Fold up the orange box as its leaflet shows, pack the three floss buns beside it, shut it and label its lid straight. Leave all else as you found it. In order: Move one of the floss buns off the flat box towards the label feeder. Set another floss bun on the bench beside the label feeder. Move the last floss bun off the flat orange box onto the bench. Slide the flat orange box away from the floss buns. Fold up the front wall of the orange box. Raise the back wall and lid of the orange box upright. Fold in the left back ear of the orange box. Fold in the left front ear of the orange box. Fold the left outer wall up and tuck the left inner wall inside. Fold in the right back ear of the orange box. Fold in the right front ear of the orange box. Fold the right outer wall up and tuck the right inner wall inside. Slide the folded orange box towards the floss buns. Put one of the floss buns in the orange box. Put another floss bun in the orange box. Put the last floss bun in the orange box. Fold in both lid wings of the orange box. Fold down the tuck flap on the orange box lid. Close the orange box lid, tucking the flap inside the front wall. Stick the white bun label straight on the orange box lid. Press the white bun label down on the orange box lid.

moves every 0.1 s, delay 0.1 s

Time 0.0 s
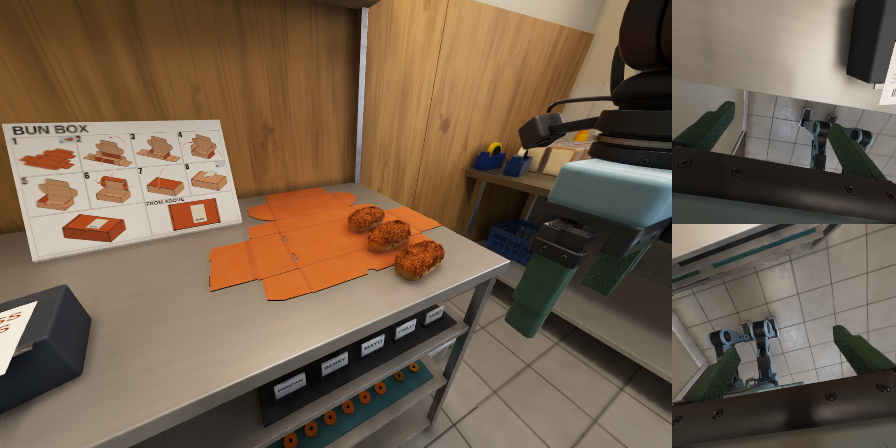C527 R550541283500600500593501538109e618524288 L378545245500600499593500538110e375507170 E478527

hold
B500499500
B501497500
B502493501
B502490501
B503486501
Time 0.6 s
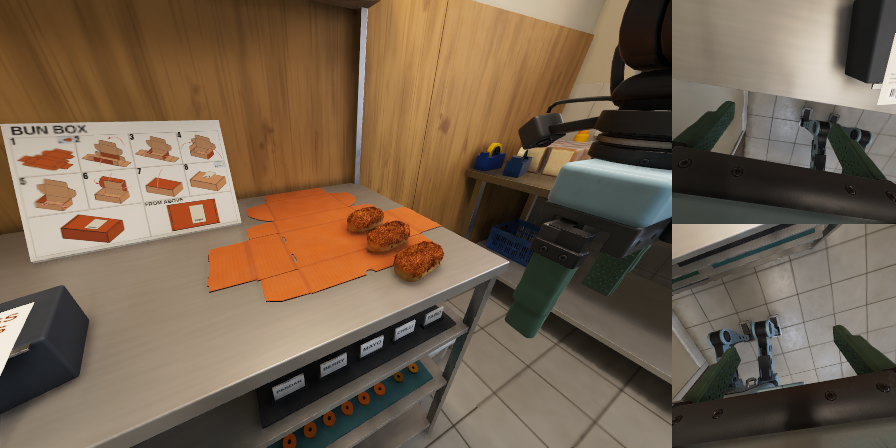C527 R550541283500600500593500538109e618524288 L378545245500600499593500538110e375507170 E478527

B504483501
B504480502
B505478502
B506475502
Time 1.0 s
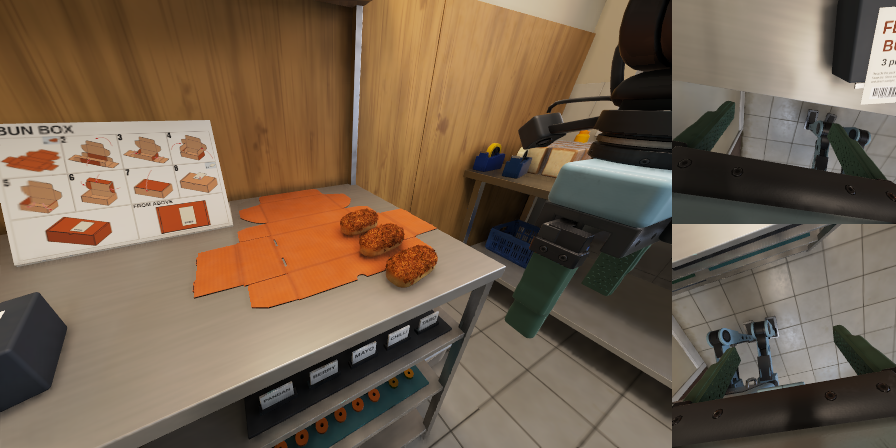C527 R550541283500600500593500538109e619524289 L378545245500600499593500538110e376507170 E478527

B507472503
B507470503
B507468503
B507466503
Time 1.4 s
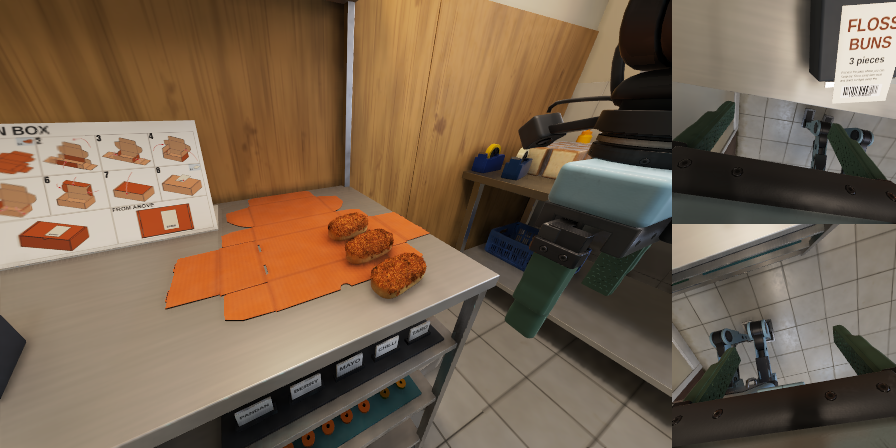C527 R550541283500600500593501538109e619524289 L378545245500600499593500538110e376507171 E478527

B508464503
B509463503
B509462503
B509461504
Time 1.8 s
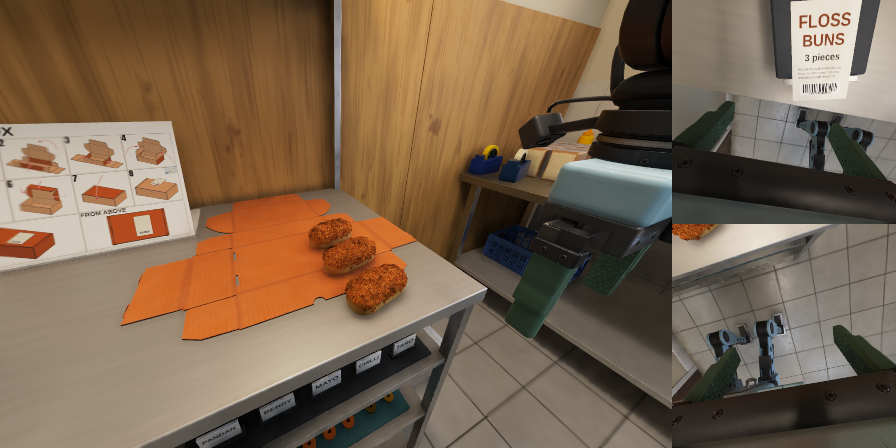C527 R550541283500600500593501538109e619524289 L378545245500600499593500538110e376507171 E478527

B509460504
B509461504
B509460503
B509461503
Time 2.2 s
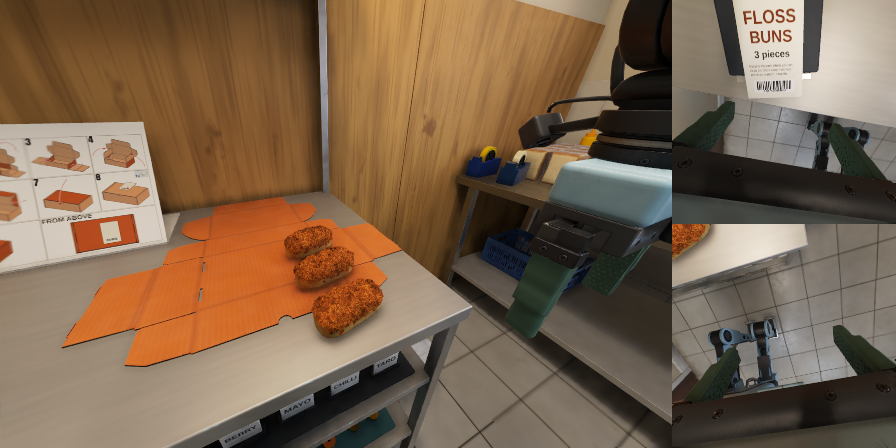C527 R550541283500600500593500538109e618524288 L378545245500600499593500538110e375507170 E478527

B509462503
B508463504
B508464503
B508465503
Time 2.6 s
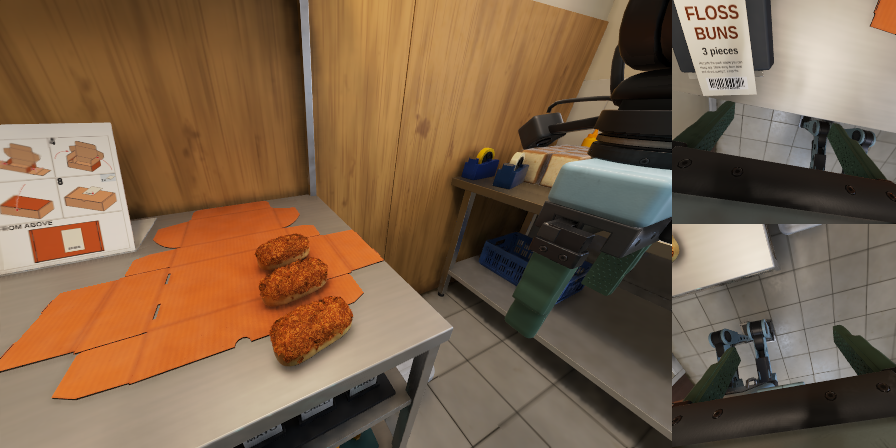C527 R550541283500600500593501538109e619524289 L378545245500600499593500538110e376507171 E478527

B507467503
B507470503
B507472503
B506474502
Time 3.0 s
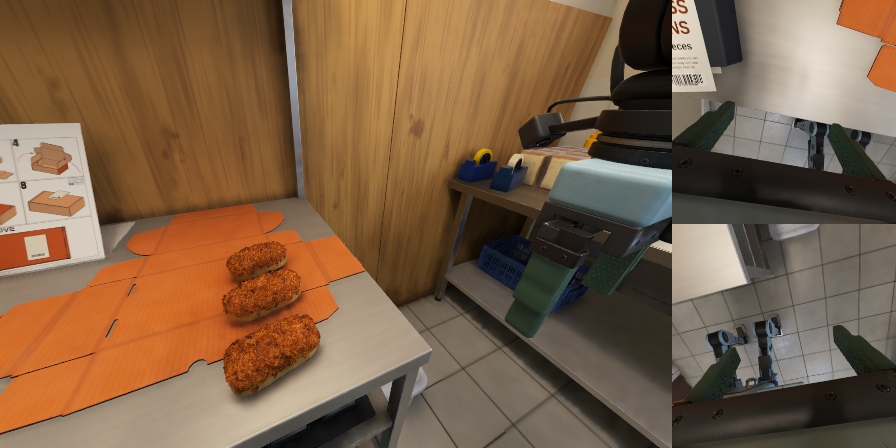C527 R550541283499600500593501538109e619524289 L378545245500600499593500538110e376507171 E478527

B505476502
B504480502
B504483502
B504486501
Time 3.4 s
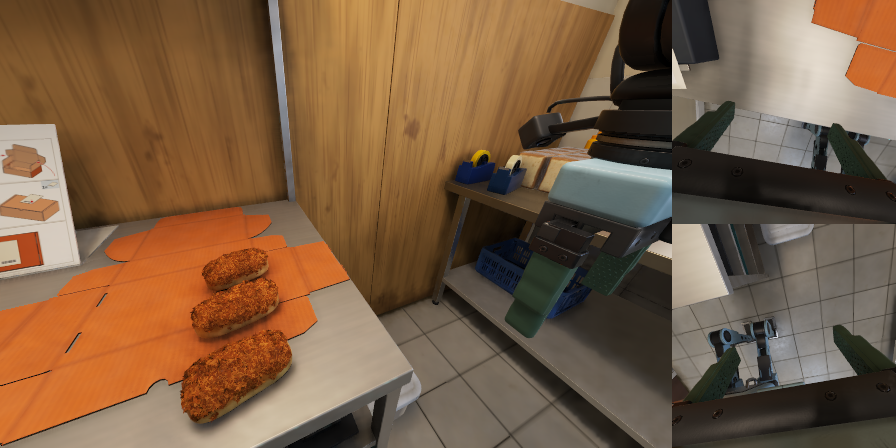C527 R550541283499600500593501538109e618524289 L378545245500600499593500538110e375507170 E478527

B503489501
B502492501
B501495500
hold
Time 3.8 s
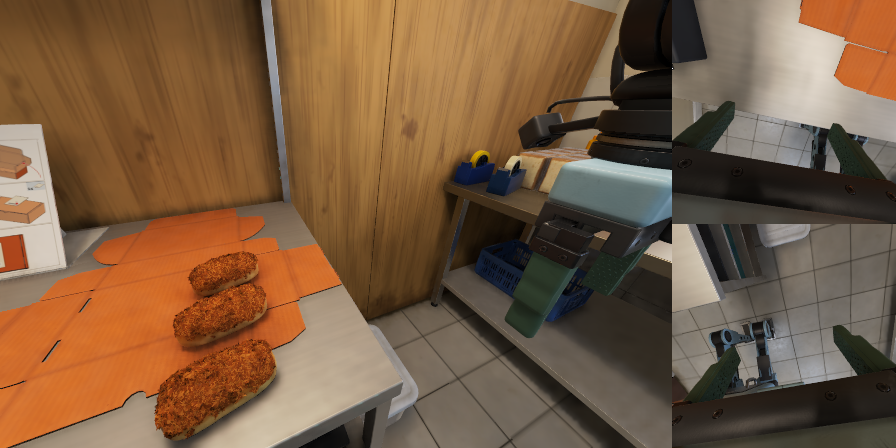C527 R550541283500600500593501538109e618524288 L378545245500600499593500538110e375507170 E478527

hold
hold
R500499500 L500499500
R500496500e500496499 L500495500e501495499
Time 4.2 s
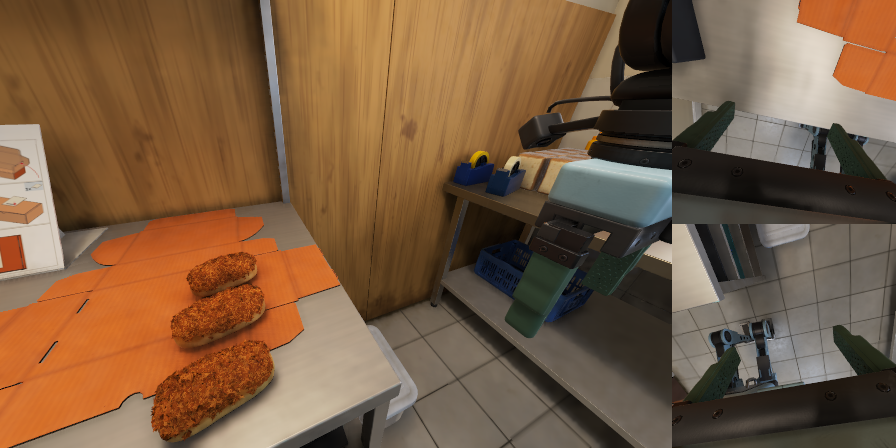C527 R550541283500600500593501538109e618524288 L378545245500600499593500538110e375507170 E478527

R500490499e501490498 L500490499e502489498
R500485499e501485497 L501485499e502482498
R501481499e501481497 L501481499e503477498
R500477500e500478497 L500477500e504474498
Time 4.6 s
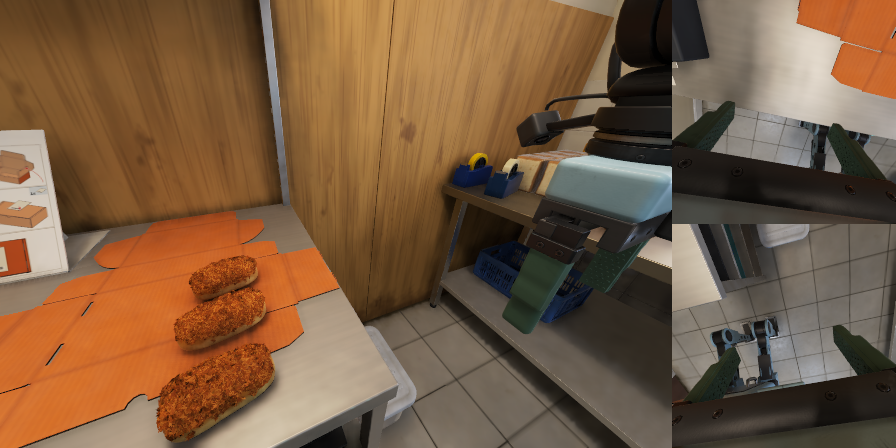C527 R550541285499600500593501538109e617523289 L378544246500600500593500538110e375505171 E478527

R500474500501500500500e499477497 L500474500501500500500e505473499
R500476500e499478497 L500476500e504475499
R500479500e500479497 L500479500e503477500
R500482500e501481497 L500482500e502478500
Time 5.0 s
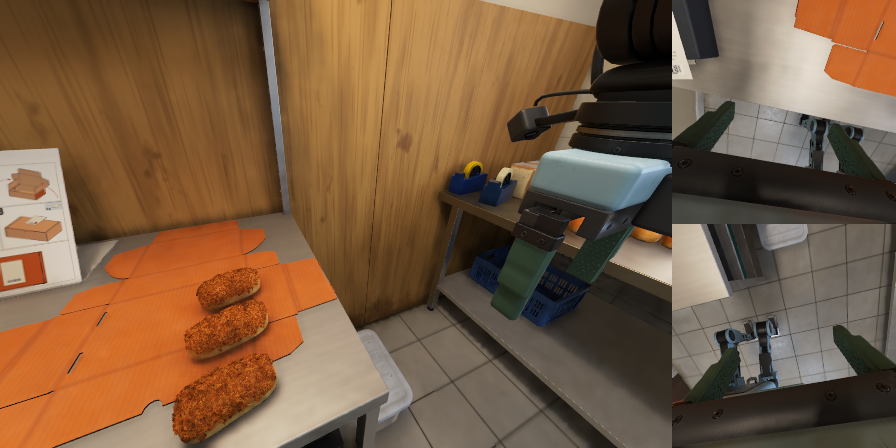C527 R549540287499600501593500538109e616523290 L377544249500600500593500538110e376504173 E478527

R500481500e501481497 L500481500e502478500
R500479500e501479497 L500479500e503477500
R500480500e501480497 L500480500e503478500
R500480500e500480497 L500479500e503478500
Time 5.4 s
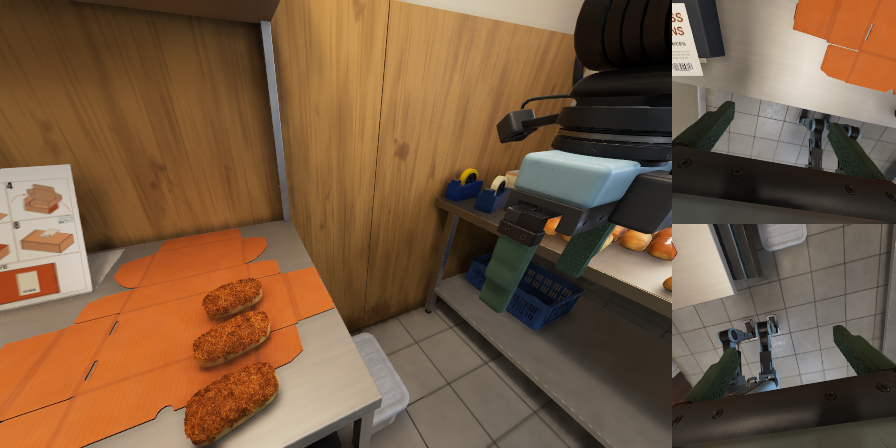C527 R548541290499600501593500538109e615523291 L376544251500600500593500538110e376503175 E478527

R500481500e500481498 L500481500e502479501
R500479500e500480498 L500479501e502478500
R500478500e500478497 L500478501e503477500
R500480500e501479497 L500480500e503478500
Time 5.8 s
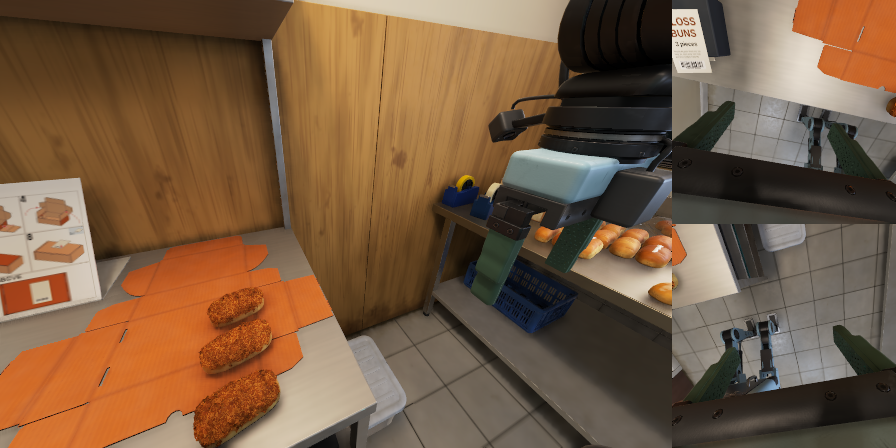C527 R547540292499600500593500538109e614524293 L375544254500600500593500538110e376504178 E478527

R500481500e501480497 L500481500e502479500
R500480501e500480498 L500480500e502479500
R500480501e500480498 L500480500e502479500
R500480500e500480498 L500480500e502478500
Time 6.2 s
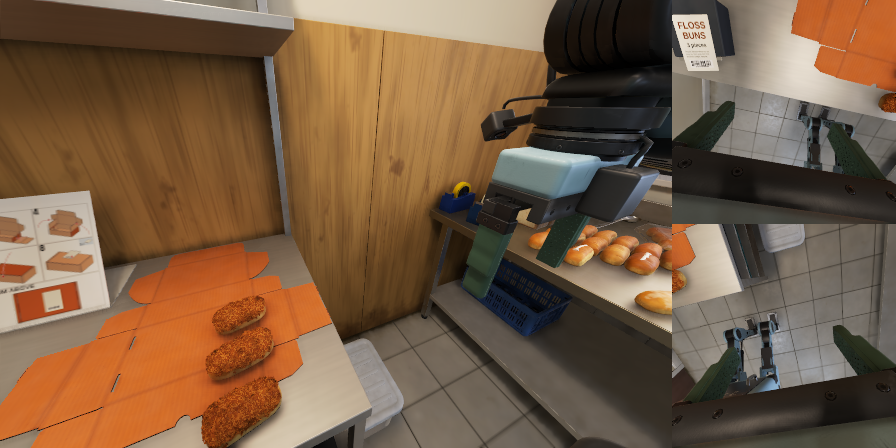C527 R546541294499600501593500538109e613523294 L374544256500600500593500538110e376502180 E478527

R500478500e500478498 L499478500e503476500
R500478500e500478497 L499478500e503476500
R500481500e500480497 L500481500e502478500
R499485500e501482498 L500485500e502479500
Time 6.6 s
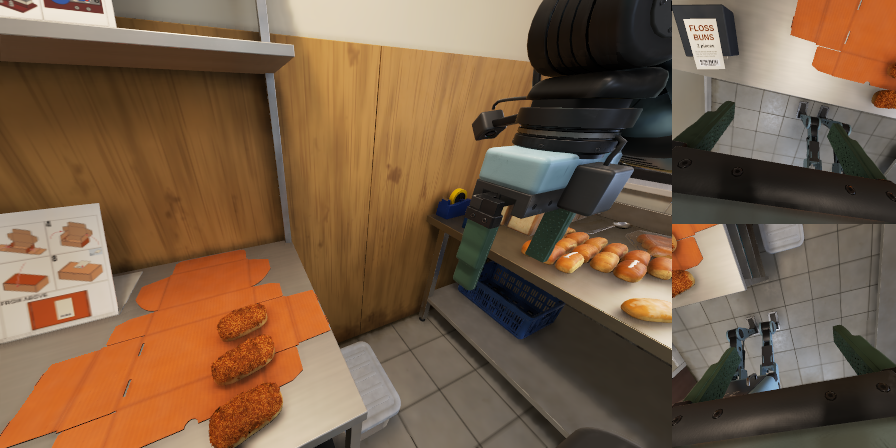C527 R545541297500600501593500538109e612524295 L373544258500600500593500538110e376502182 E478527

R499489501499500500500e502485497 L500490501499500500500e501481500
L500496501e500489501
hold
hold
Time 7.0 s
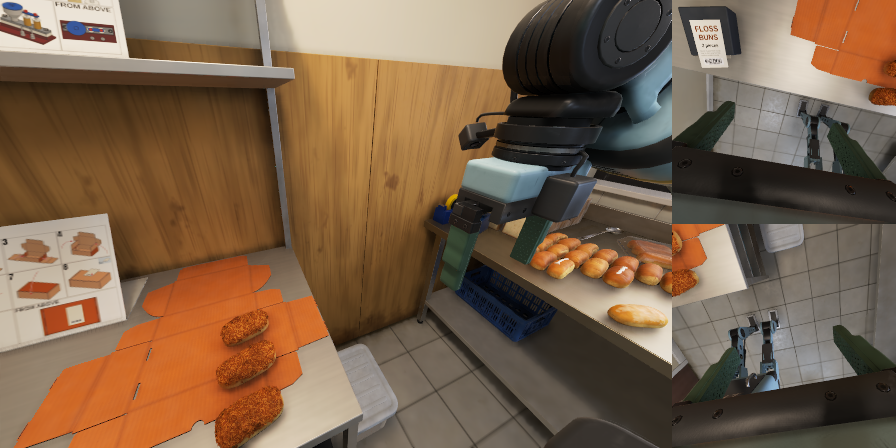C527 R544545300500600499593501538109e612527297 L372548261500600499593500538110e375504185 E478527

hold
hold
L500499500
hold
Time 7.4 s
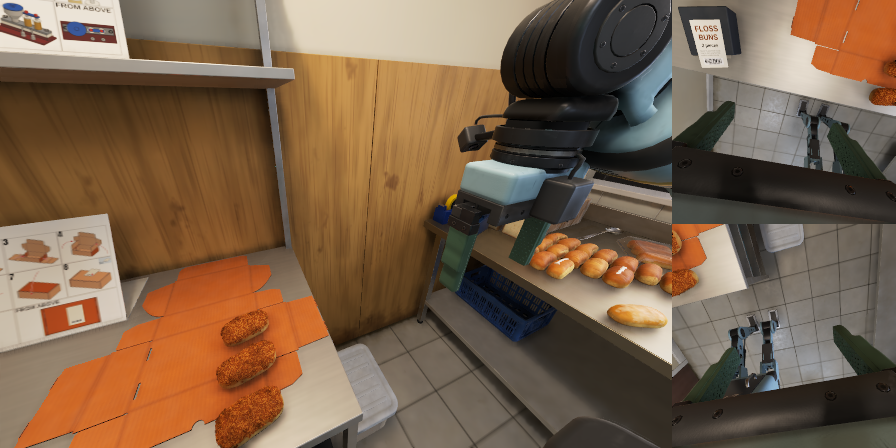C527 R544545300500600500593501538109e612527297 L372548261500600499593500538110e375504185 E478527

L501500501501500499500
L503500502502499498500
L505499503504498497500
L507499505506497496500e501500494
L510498507507496494500e501500492
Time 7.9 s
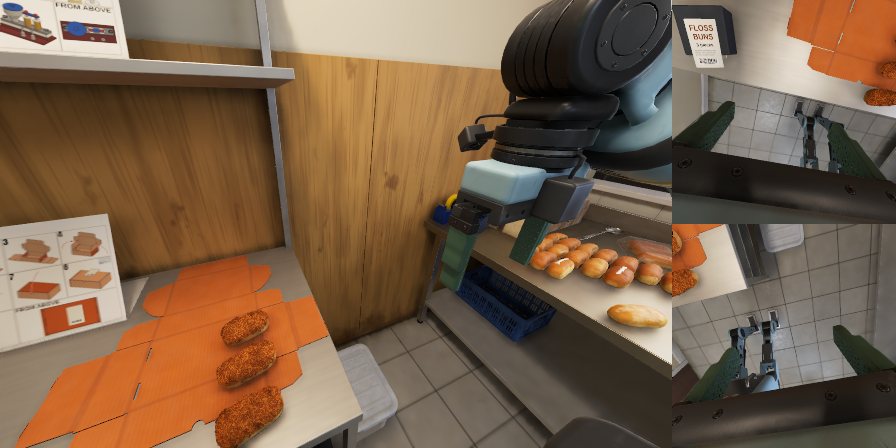C527 R544544299500600500593501538109e612527297 L373548262504600504592495539110e375504183 E478527

L512497508509494492500e500501491
L514496510510493490500e499502489
L515494511511493489500e499503488
L517491512513492487500e499505487
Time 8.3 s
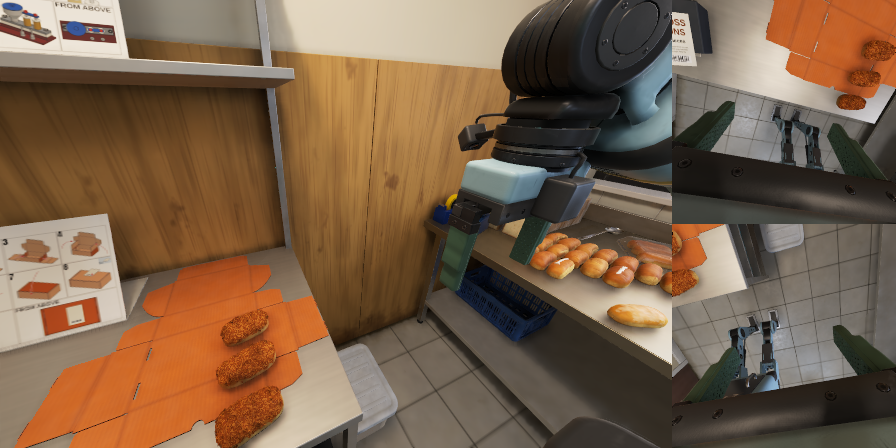C527 R544545300500600500593501538109e612527297 L380547267517596520585475546110e375505179 E478527

L519489513514490484500e499506485
L520485514514489482500e499507485
L520481516515488480500e498507485
L519477516515486478500e498509484
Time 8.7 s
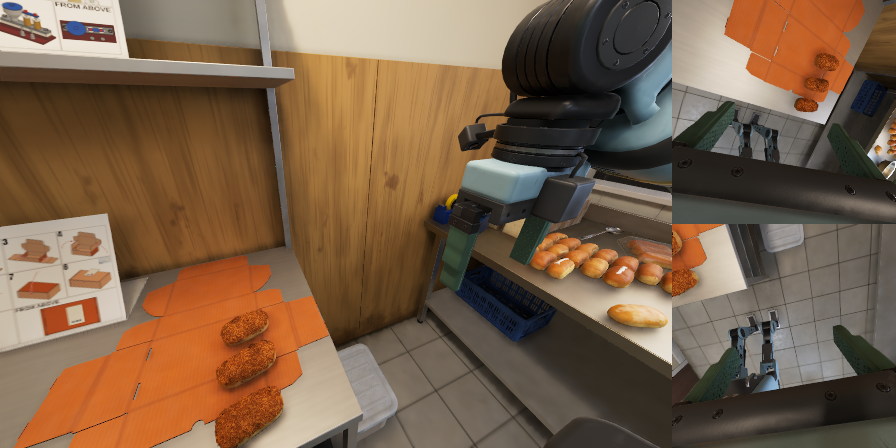C527 R544544299500600500593501538109e612526297 L388540273536583543566445551110e374508173 E478527

L518472515515485476500e498510484
L516468515515485473500e498512484
L513463514515485471500e498512484
L509461512514484468500e497514484
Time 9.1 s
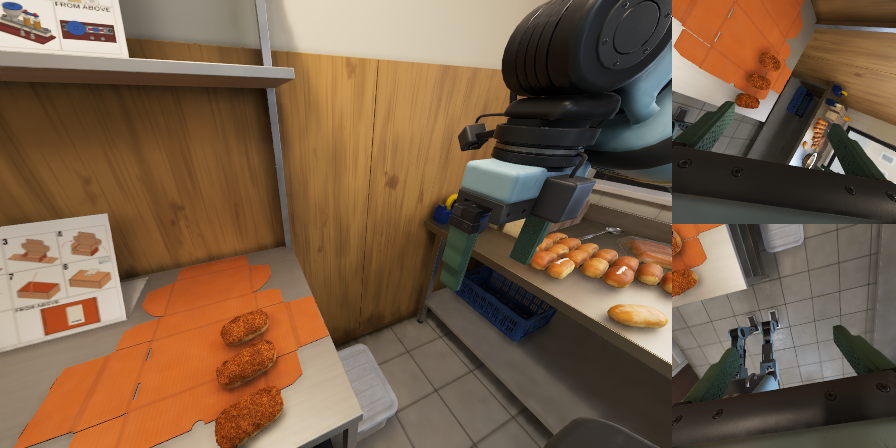C527 R544544299500600500593501538109e612526297 L395529278549558565533419548110e374512166 E478527

L504458510513483466500e497515485
L498457508511483463500e497517486
L492458506510484461500e496518487
L485461503509484459500e496519488
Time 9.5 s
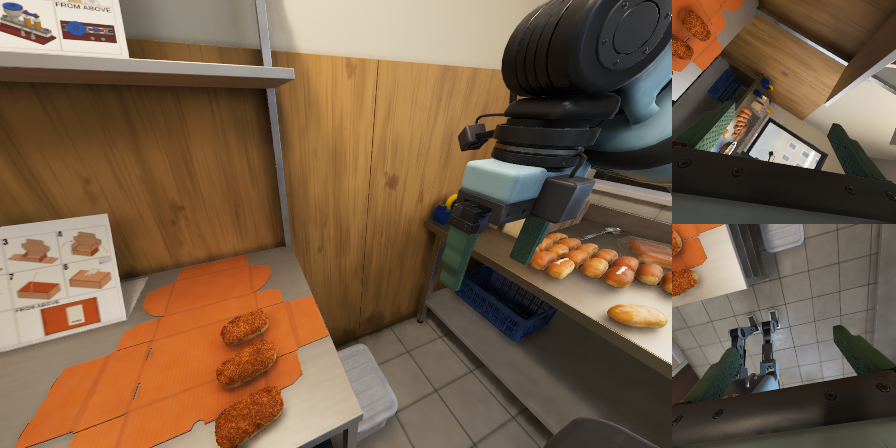C527 R544544299500600500593501538109e612526297 L395511282550519585475410534110e372518160 E478527

L480466501508485458500e496519489
L475474499506486457500
L472481499504487456500
L469490499502487454500
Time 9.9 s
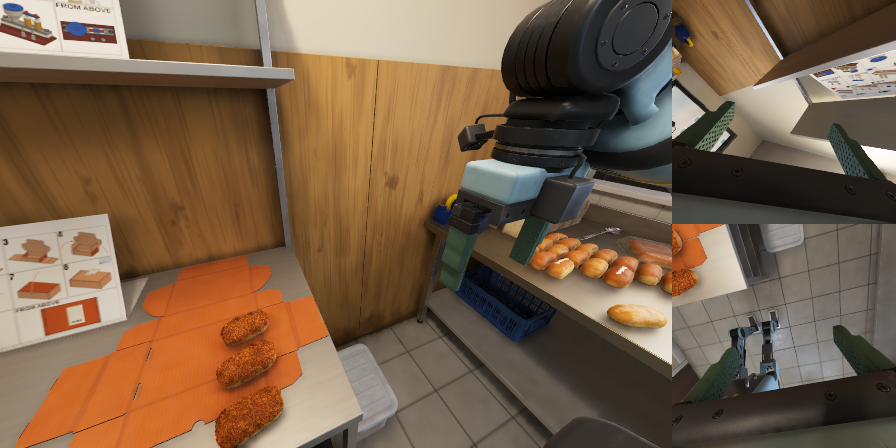C527 R544544300500600500593501538109e612527297 L386498283529484594420442515110e370528156 E478527

L468500499499488453500
L469512499497489454500e497516498
L471523500495490453500e495520501
L476535502493490453500
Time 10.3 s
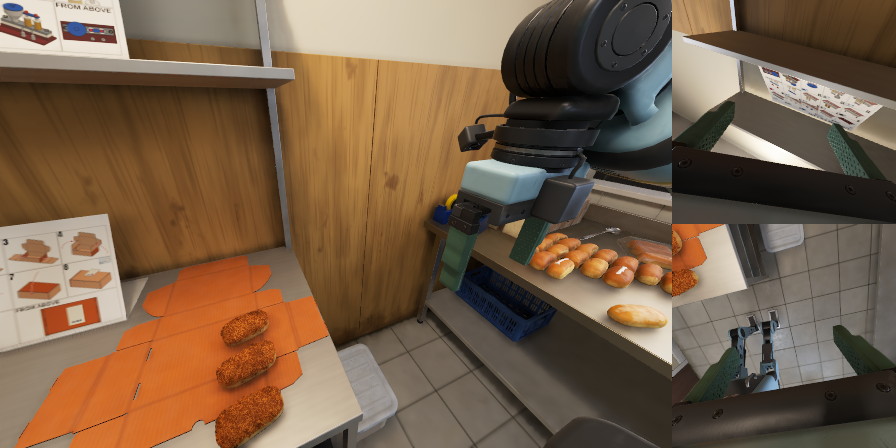C527 R544544299500600500593501538109e612526297 L373500283498478598400508499110e369535156 E478527

L481544502491490455500e495516505
L487552501489490456500e495516505
L494558499486490456500e495514507
L500564497484490458500e495513508
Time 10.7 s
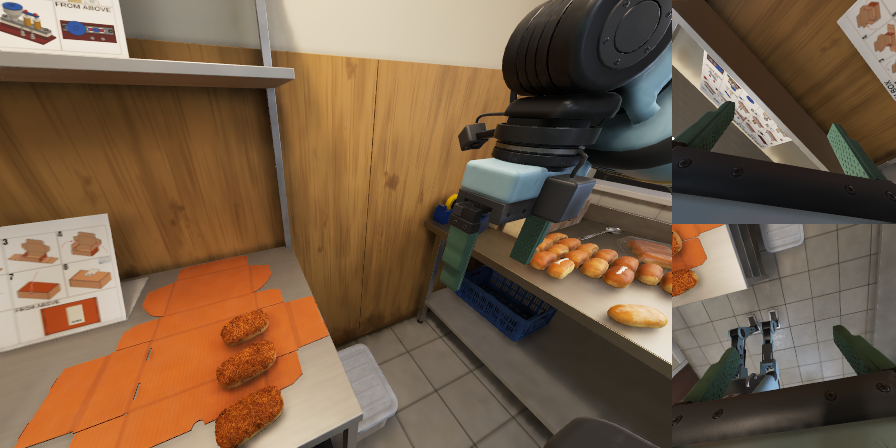C527 R544544299500600500593501538109e612526297 L366520283476503597428567480110e367542158 E478527

L506566494483489460500e495513508
L513566490482489463500e495512509
L518565485480489466500e495511510
L522560480479488469500
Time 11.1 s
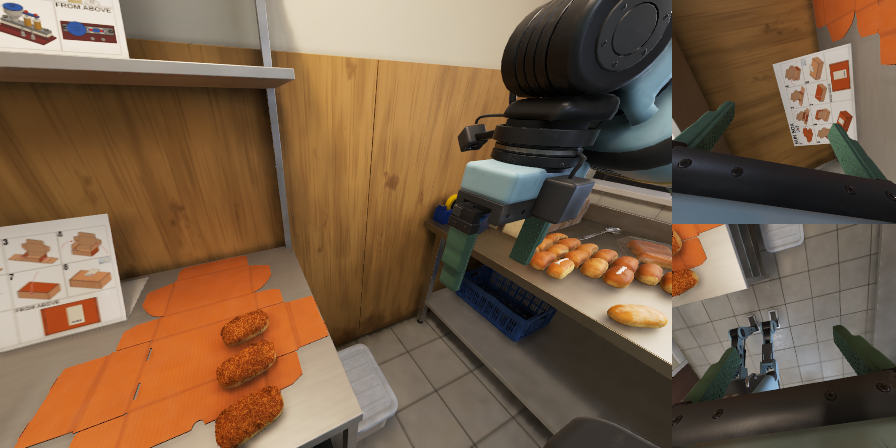C527 R544544299500600500593501538109e612526297 L371551279475548584486584448110e365547161 E478527

L524556477478488472500
L525551474477489476500
L525544471478490480500
L526538469478490483500e496507509
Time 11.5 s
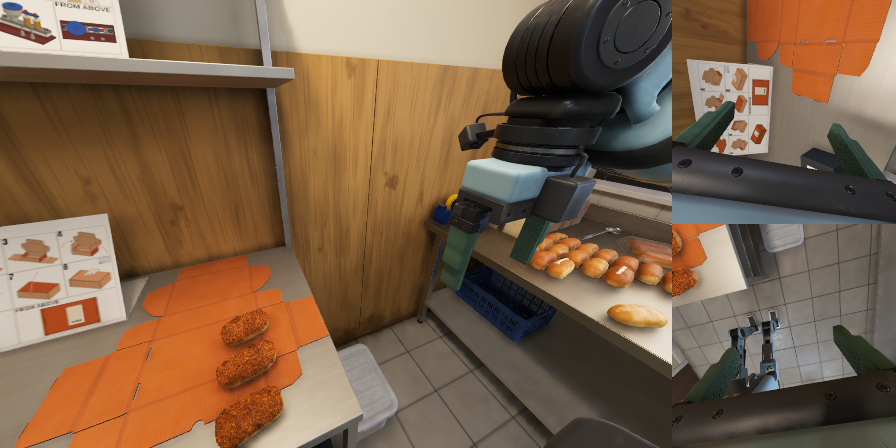C527 R544544299500600500593501538109e612526297 L380571269484577562521564426110e364551165 E478527

L524532469479490486500e496506510
L522526469479491488500e496505510
L520522469480493490500
L517516471482494493500
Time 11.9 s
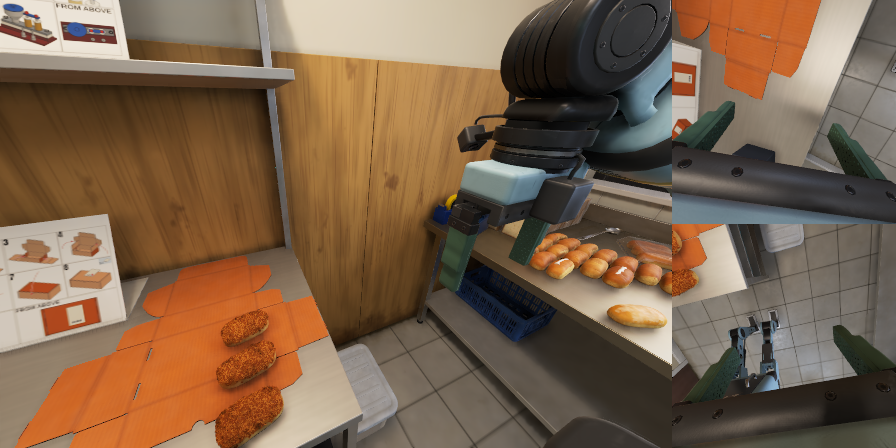C527 R544544299500600500593501538109e612526297 L390584255494594534543533416110e363553169 E478527

L514513474484495495500
L512510477486496496500
L509507480488496497500
L507505483490497498500
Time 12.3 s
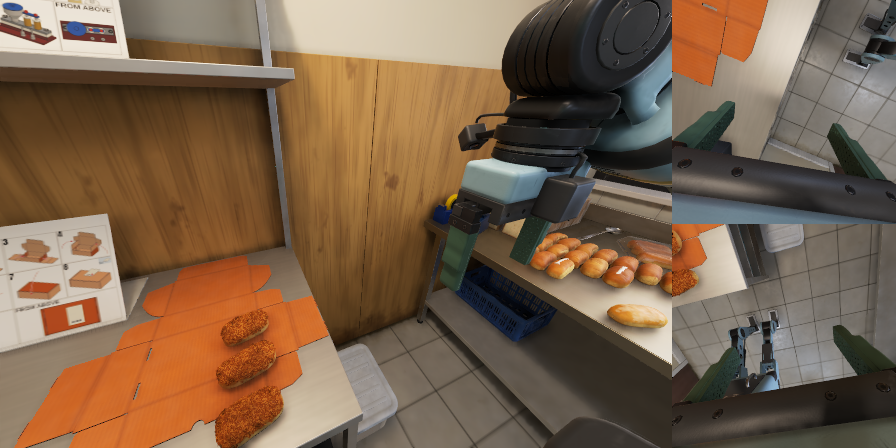C527 R544544299500600500593501538109e612526297 L396589244499599512550511414110e362554172 E478527

L506503486492498499500e499499503
L504502490494499500500
L502501494496499500500
hold
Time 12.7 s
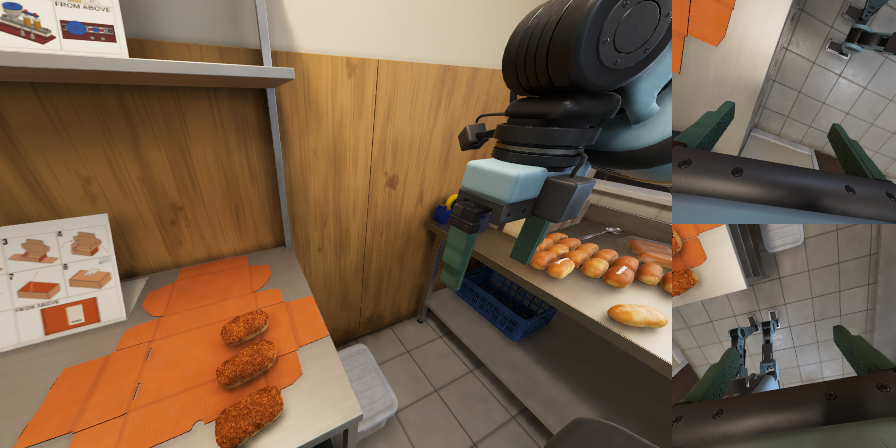C527 R544544299500600500593501538109e612526297 L398590239500600501553501415110e362554173 E478527

hold
R500504502501499500480 L500500500500500500478
R498521512505494501500
R495540524509488502462
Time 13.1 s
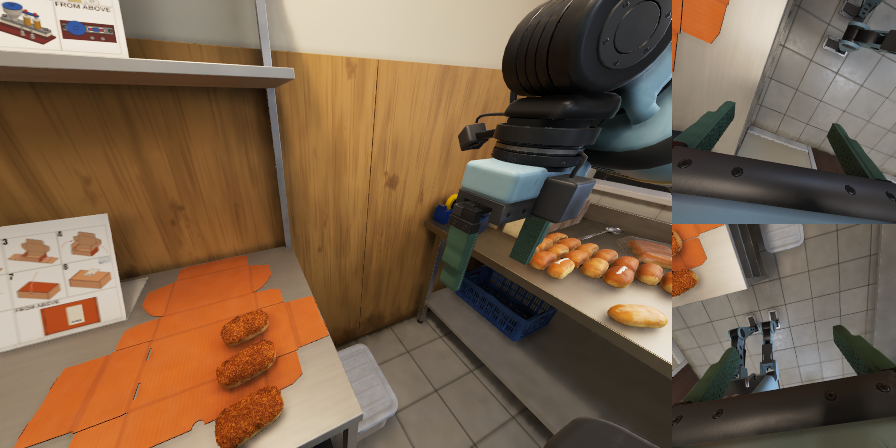C527 R544546300499600501592500539100e612528297 L398590238500600500553500415096e362554173 E478527

R493549530511486502500
R493550530512485502471
R493550529512485502500
R493550529512485502474e513520493
